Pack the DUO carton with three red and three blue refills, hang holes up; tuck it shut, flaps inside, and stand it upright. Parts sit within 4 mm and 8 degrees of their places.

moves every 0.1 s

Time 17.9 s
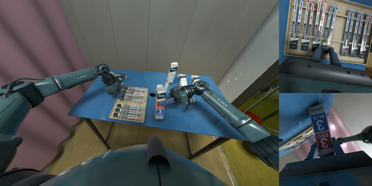C544 R523594329406532485502462407041e605582269 L471614357540591492480500402027e401557305

hold
L500500500500500500497
hold
hold
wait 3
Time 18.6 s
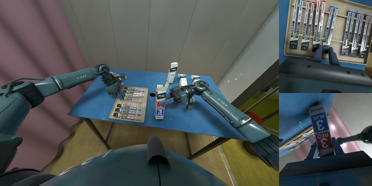C544 R523594329406532485502462407041e605582269 L471614357540591492480500402022e401557305

R500496502 L500487500
R500492503 L501472501501501501500
R501490504 L504458505506506504500
R501491504 L507451508510512508500e509473511
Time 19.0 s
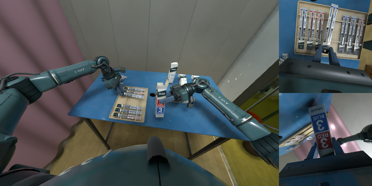C544 R523591330406532485502462407041e606581270 L472602358536593495475505403022e401552306

R501491504 L511446511514516511500e516468515
R501491503 L515446511517518513500e518467514
R501494502 L518447509518519514500
L519447507518520515500
